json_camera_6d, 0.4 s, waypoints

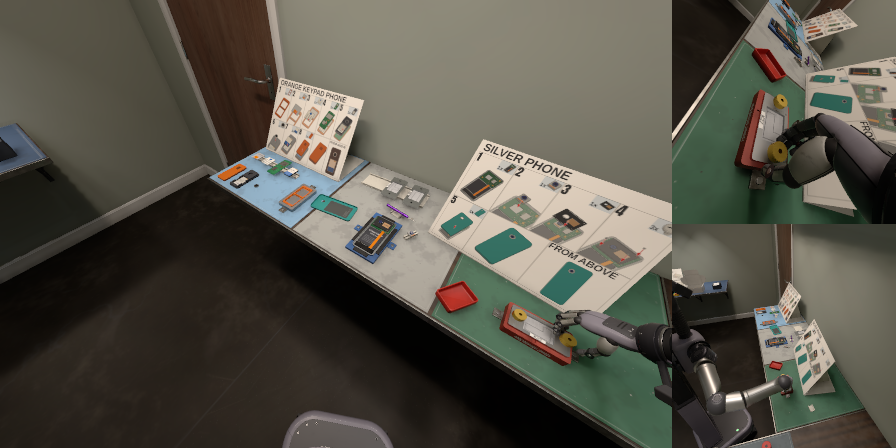R 497 248 510, -1 69 72, -43 -65 62, 33, tips 13 17 104, 17 62 105, 4 62 105, -11 62 102. Base. Camera 587, 0 -68 -73
{"arm": {"position": [0.497, 0.248, 0.510], "rotation": [-0.902, 0.307, -0.304, -0.432, -0.652, 0.623], "gripper": 0.033, "thumb": [0.013, 0.017, 0.104], "index": [0.017, 0.062, 0.105], "middle": [0.004, 0.062, 0.105], "ring": [-0.011, 0.062, 0.102]}, "base": [0.000, 0.000, 0.000]}

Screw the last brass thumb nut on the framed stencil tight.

{"arm": {"position": [0.497, 0.245, 0.511], "rotation": [-0.057, 0.728, -0.683, -0.998, -0.040, 0.041], "gripper": 0.032, "thumb": [0.013, 0.017, 0.104], "index": [0.017, 0.062, 0.105], "middle": [0.004, 0.062, 0.105], "ring": [-0.011, 0.062, 0.102]}, "base": [0.000, 0.000, 0.000]}
